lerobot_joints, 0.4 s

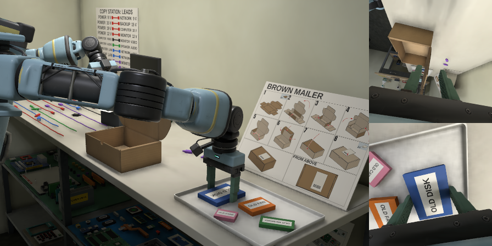R joints 101 56 -102 71 -88 72 -166, 536 -460 19, -1 1 -100, -2 100 1, 76. L joints 91 45 -64 83 113 -75 -57, 558 178 198, 2 -71 -71, 100 1 1, 37. Torso joints 468. Base. Camera -192 -1213 495, 60 76 -26, 79 -62 1
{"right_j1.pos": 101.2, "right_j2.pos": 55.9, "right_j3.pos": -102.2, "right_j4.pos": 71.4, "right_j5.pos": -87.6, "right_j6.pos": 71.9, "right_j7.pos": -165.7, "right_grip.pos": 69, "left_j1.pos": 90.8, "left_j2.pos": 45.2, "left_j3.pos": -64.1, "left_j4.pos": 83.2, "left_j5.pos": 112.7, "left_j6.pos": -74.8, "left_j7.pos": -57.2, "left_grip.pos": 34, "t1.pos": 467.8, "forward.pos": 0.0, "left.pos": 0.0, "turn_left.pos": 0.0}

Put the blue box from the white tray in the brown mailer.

{"right_j1.pos": 109.4, "right_j2.pos": 58.3, "right_j3.pos": -102.3, "right_j4.pos": 76.1, "right_j5.pos": -86.3, "right_j6.pos": 79.4, "right_j7.pos": -163.9, "right_grip.pos": 63, "left_j1.pos": 90.8, "left_j2.pos": 45.2, "left_j3.pos": -64.0, "left_j4.pos": 83.2, "left_j5.pos": 112.7, "left_j6.pos": -74.8, "left_j7.pos": -57.2, "left_grip.pos": 34, "t1.pos": 467.5, "forward.pos": -0.1, "left.pos": 0.1, "turn_left.pos": 0.0}
